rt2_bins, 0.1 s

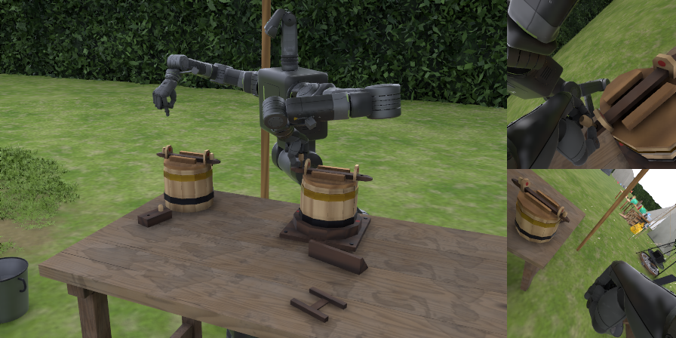R 418 -301 252, 1 0 -100, 77 64 0, 0, tips 22 44 80, 18 48 125, 6 44 75, -10 40 66, -22 39 60. L 154 391 194, -9 -2 -100, 80 59 -8, 0, tips 17 -37 106, 19 -55 108, 7 -44 66, -10 -42 59, -22 -41 53. Base. Camera 799 1650 638, -35 -89 -31, -93 36 0

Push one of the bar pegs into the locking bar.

0 128 128 128 128 128 128 255 128 128 128 128 128 128 128 128 128 128 128 128 128 128 128 128 128 127 128 128 128 255 128 128 128 128 128 128 128 128 128 128 128 128 128 128 128 128 128 128
